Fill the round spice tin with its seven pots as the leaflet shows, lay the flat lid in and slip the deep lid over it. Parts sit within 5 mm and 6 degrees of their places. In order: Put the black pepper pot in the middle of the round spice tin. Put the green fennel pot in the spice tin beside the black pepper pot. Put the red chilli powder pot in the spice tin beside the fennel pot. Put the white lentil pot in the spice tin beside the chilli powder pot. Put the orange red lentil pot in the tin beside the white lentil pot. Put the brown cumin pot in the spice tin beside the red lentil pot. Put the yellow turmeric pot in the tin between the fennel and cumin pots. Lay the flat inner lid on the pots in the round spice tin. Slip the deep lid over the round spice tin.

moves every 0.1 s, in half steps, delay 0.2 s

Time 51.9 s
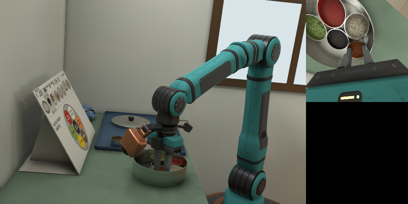C515 R521628503500600500570500429031

hold
hold
R504496502500500500490
R504496502500500500490
R503498500500500500490
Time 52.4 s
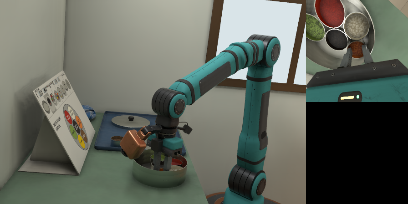C515 R521628503500600500570500429031

R501498502500500500493
R501494502
R501476502
R501454504
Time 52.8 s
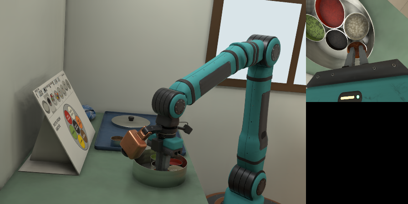C515 R521628503500600500570500429014

R492426516495502506500
R478410535491502511500
R457414564482504520500
R440430591475504527500
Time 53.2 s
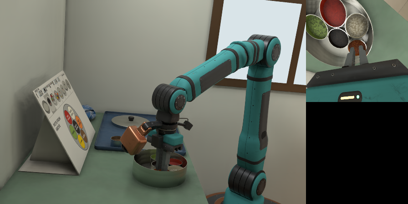C515 R520622504499600499570500429014

R428452610471504532500
R420468620468506535500
R418478624473506534500
R419486628476508529500
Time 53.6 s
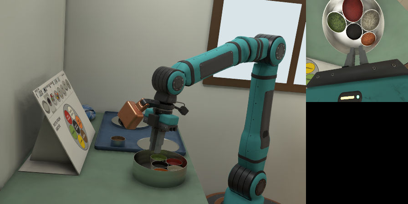C515 R511612516487598487569500427014

R422492633490508514500
R425500636505508497500
R429506638518508480500
R431512639527506469500
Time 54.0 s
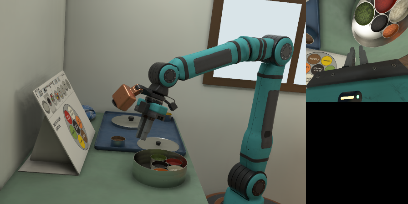C515 R499610535474594476566499425014

R436520638529506465500
R440526633529506465500
R447536616525504470500
R456544594522504475500
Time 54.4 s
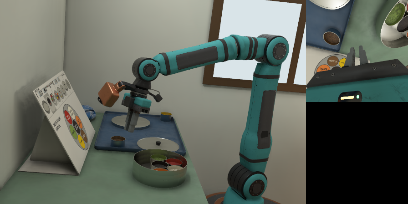C515 R488612555487598488563499423014

R470548565
R483544542
R493532522505500497500
hold
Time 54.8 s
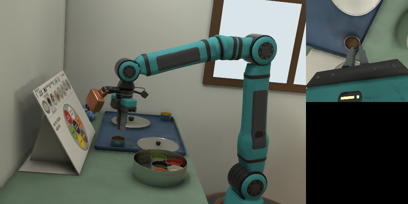C515 R481618569499600498562499421014

R500506503
hold
hold
hold
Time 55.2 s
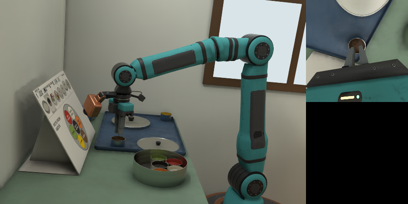C515 R480621571500600500562500421014

R501512502
R501526502
R501534502
R503534500
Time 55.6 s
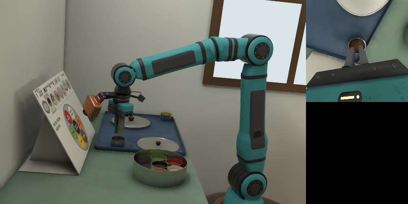C515 R480623571500600500562500421014

R503524500
R503516500
hold
R501504502500500500521
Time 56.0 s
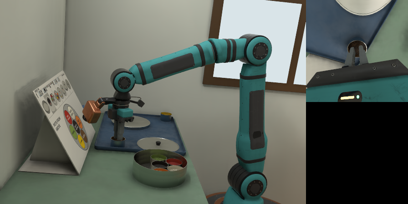C515 R480628571500600500562500421014

hold
hold
hold
R503496500
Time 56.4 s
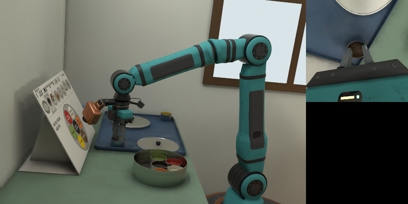C515 R480628571500600500562500421031

R503482500
R502460499
R503426498
R506400488
R520394459
R536404426
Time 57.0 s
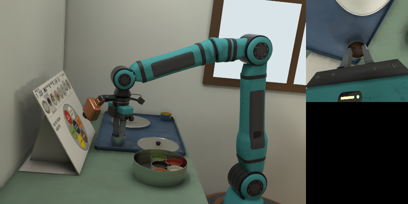C515 R480620570500600500562500421031

R550428394500498500500
R559448372
R564470365
R565484359
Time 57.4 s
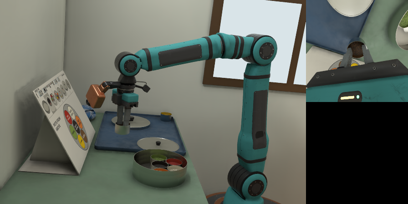C515 R486608557500600500562500422031

R566492358
R566498358498498501500
R566502361
R564508365
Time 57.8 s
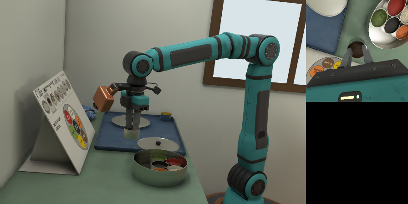C515 R496606536500600501563501422031

R558514378
R548522395
R536526423
R525528448
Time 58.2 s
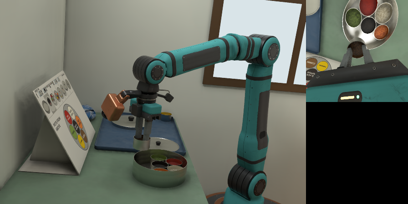C515 R505608517499600501563501423031

R515522472
R508512487499500498500
hold
hold
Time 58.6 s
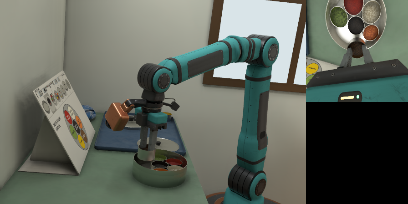C515 R508612510499600500563501422031

hold
hold
R501510502
R501522502
R500534500
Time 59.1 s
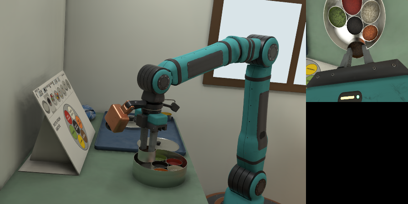C515 R508612510500600500563500423031

R500540500
R500540500
R500540500
R501538502
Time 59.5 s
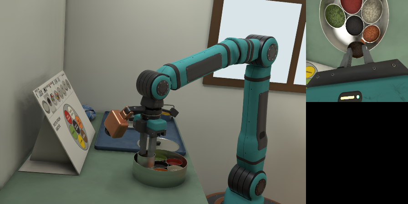C515 R508618510500600500563500423031

R501538502
R502534503
R501528502
R501522502
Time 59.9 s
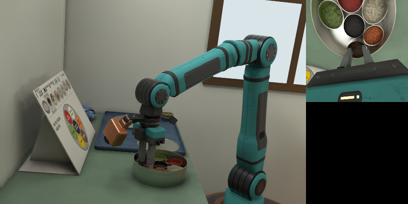C515 R508625510500600500563500423031

R501516502
R501510502
hold
hold
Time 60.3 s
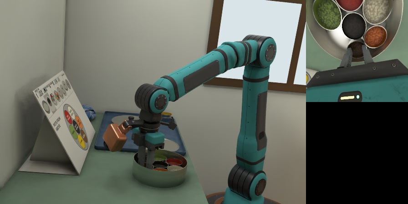C515 R507628510500600500563500423031

hold
R503498500500500500490
R503498500500500500490
R503498500500500500490
R501498502500500500492
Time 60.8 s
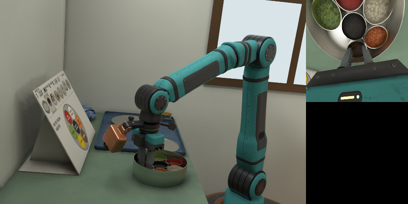C515 R508628510500600500563500423021

hold
hold
R501484502
R503462500
R505436514498500504500
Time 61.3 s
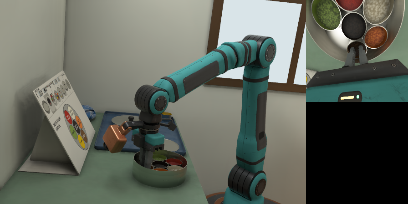C515 R507628510500600500563500423013

R505414535493502507500
R510412569489506515500
R514424603482510523500
R516444631479512529500
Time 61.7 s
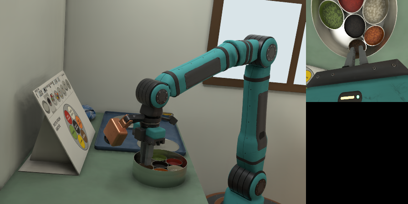C515 R508620512498600499563500422013

R519464645477514533500
R520476653477514533500
R519484655480516534500
R520490657484516529500
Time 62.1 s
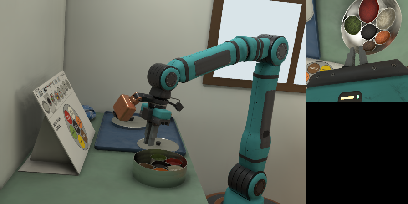C515 R509611530484598488558500419013

R521494659491518521500
R524496659495518513500
R525498661497520507500
R526498662500520503500
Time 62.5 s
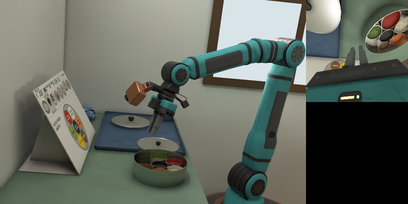C515 R512610557468593481550499413013

R526500662501520502500
R526500662503520500500
R528500661503520500500
R526500662502522499500
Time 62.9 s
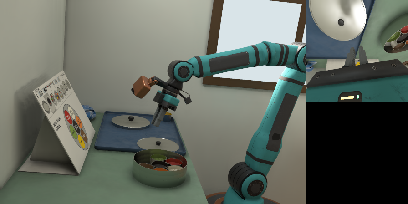C515 R515610578466592483542499409013

R526498662502522499500
R526498662502522499500
R528498661503520498500
R528498661503520498500
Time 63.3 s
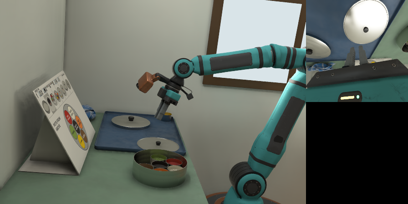C515 R518610602464592486532499405013

R529500663504520495500
R530502665505520489500
R532502663507518478500
R535506664507518468500
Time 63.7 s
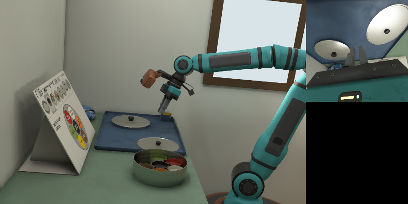C515 R522610626464593490522499403013

R535508664507516461500
R536516663507516458500
R537522660507514458500
R535532647505512462500
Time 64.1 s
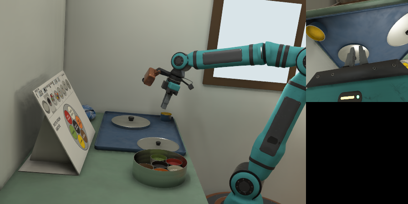C515 R526611651477597496514499401013

R531540627504510468500
R524546596503506476500
R515548563
R508538536
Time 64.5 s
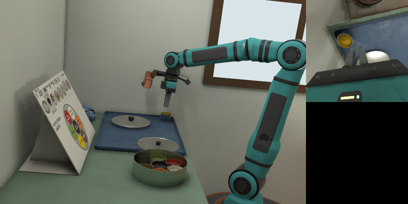C515 R531617674496600499507499400013

R504524517
hold
hold
hold
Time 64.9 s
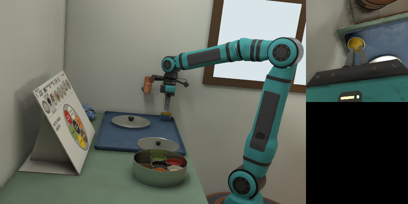C515 R532621678499600501507501400013

hold
hold
R503514500
R503528500495506496500
R503536500
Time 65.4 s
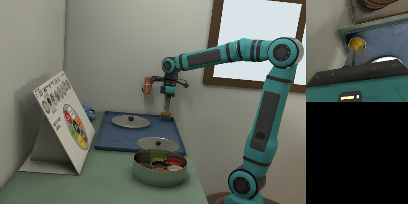C515 R532622678499600502508502400013

R501536502
R503528500
R501522502
hold
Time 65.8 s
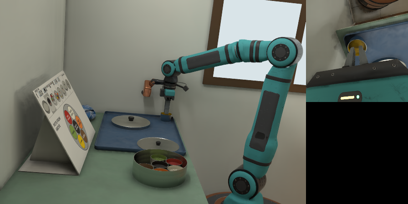C515 R532627678499600502507502400013

R501508502493504497521
hold
hold
hold
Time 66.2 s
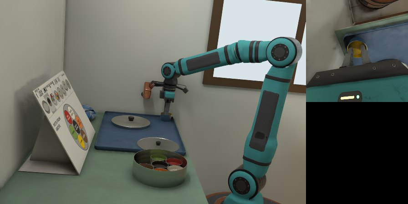C515 R532628679498600502508502400031

R503500500
R503484500
R502462499
R500426493495504496500
R497396482496502498500
R492390447497500500500
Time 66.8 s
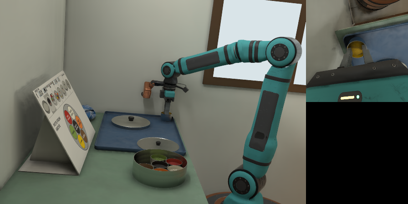C515 R532625678500600501508501400030

R486404407497496500500
R479430373498492501500
R475452354498488501500
R474468345498486501500
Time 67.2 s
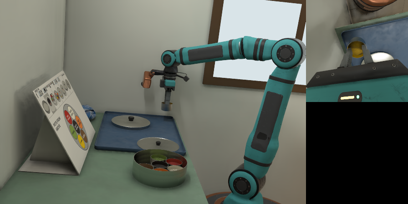C515 R530610668500600500509500400031

R473480340498484501500
R474488338498484501500
R474494338498482501500
R474496338498482501500
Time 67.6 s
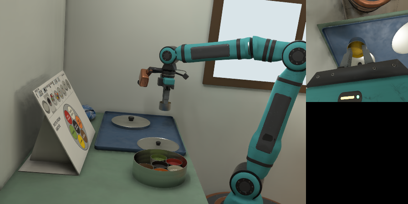C515 R526606645500600500516500401031

R474496338498482501500
R474496338498480501500
R474498338497480500500
R474498338497480500500
